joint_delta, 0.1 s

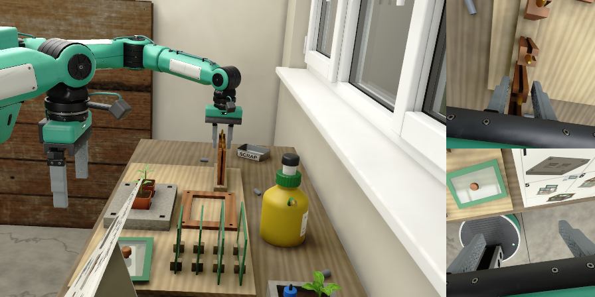R joints 113 76 -99 124 -78 98 -132, 440 -374 243, 0 0 -100, 0 -100 0, 110. L joints 92 35 -97 74 93 -85 -52, 715 249 123, 0 0 -100, -100 1 0, 33. Torso joints 573. Base. Camera 668 -1088 567, 4 95 -32, 100 -2 6

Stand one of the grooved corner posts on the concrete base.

L500499500499500499500467 B500500500
